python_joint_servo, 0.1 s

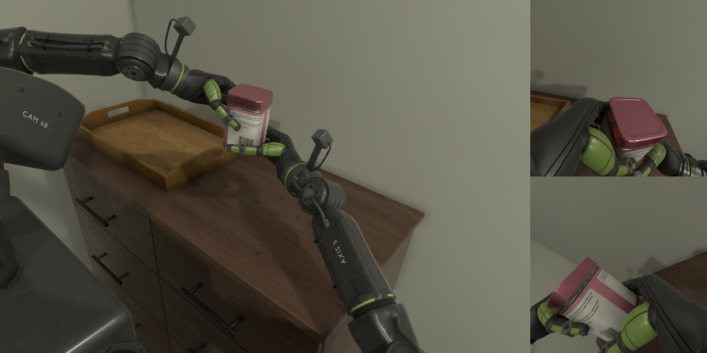R joints 69 27 -59 96 -73 22 -118, 506 96 1007, -33 94 9, 94 33 -3, 96, tips 16 -14 123, 21 107 123, 4 107 125, -12 109 121, -28 103 103. L joints -34 131 60 113 93 -43 106, 502 101 1049, 22 -73 -65, -95 -32 4, 67, tips 16 -9 124, 20 -92 126, 3 -92 125, -13 -91 122, -27 -86 109. Torso joints 216. Camera 4 -365 1338, 66 53 -53, 65 -76 5
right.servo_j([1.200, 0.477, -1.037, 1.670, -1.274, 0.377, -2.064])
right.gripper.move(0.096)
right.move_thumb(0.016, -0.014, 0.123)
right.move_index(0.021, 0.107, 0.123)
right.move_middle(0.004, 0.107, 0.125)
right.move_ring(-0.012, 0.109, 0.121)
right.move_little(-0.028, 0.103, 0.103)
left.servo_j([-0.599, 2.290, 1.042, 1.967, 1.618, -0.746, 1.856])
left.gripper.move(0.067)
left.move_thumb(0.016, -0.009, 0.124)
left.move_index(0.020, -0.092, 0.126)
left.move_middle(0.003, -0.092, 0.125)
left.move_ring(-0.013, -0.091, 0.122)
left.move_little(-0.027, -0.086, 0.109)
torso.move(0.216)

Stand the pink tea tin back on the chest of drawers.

right.servo_j([1.180, 0.490, -1.003, 1.665, -1.243, 0.409, -2.104])
right.move_thumb(0.016, -0.013, 0.123)
right.move_index(0.021, 0.105, 0.124)
right.move_middle(0.004, 0.106, 0.126)
right.move_ring(-0.012, 0.107, 0.122)
right.move_little(-0.028, 0.104, 0.102)
left.servo_j([-0.597, 2.290, 1.043, 1.966, 1.619, -0.747, 1.855])
left.gripper.move(0.053)
left.move_thumb(0.018, -0.048, 0.115)
left.move_index(0.020, -0.074, 0.126)
left.move_middle(0.004, -0.075, 0.124)
left.move_ring(-0.013, -0.086, 0.122)
